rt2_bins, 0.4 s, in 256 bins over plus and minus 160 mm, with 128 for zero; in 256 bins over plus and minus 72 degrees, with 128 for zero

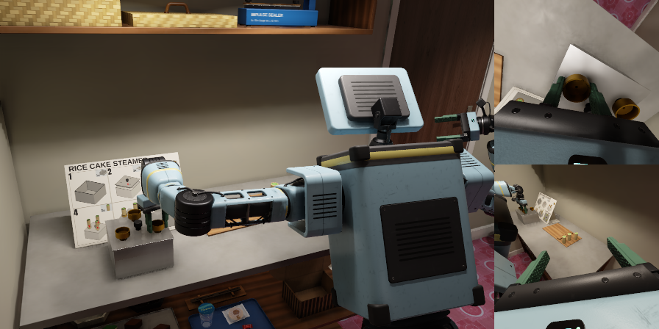R 277 -347 1236, 59 77 -25, 80 -50 34, 110. L 324 661 937, -1 0 -100, -41 91 0, 45. Base. Camera -856 716 1642, 88 -27 -38, -28 -96 4

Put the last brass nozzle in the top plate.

0 128 128 128 128 128 128 0 128 128 128 128 128 151 127 128 128 128
